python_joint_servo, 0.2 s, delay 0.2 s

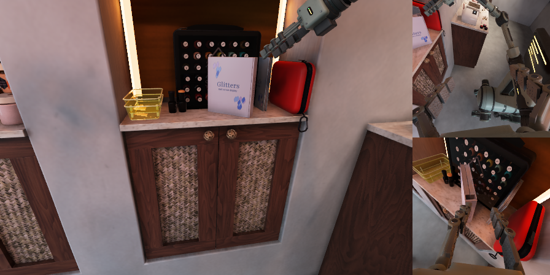R joints -47 130 68 68 -58 58 -15, 738 -302 198, 70 39 -59, 50 -87 3, 45. L joints 125 53 -72 84 -26 91 -3, 419 126 308, -9 -84 -54, -89 -17 42, 116. Torso joints 224. Camera 159 -15 195, 91 -15 -39, -16 -99 0
right.servo_j([-0.818, 2.272, 1.183, 1.192, -1.010, 1.019, -0.264])
right.gripper.move(0.045)
left.servo_j([2.176, 0.916, -1.263, 1.463, -0.452, 1.591, -0.061])
left.gripper.move(0.116)
torso.move(0.224)

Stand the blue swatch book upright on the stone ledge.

right.servo_j([-0.678, 2.204, 1.025, 1.429, -1.290, 0.817, 0.189])
right.gripper.move(0.042)
left.servo_j([2.175, 0.917, -1.263, 1.464, -0.453, 1.591, -0.061])
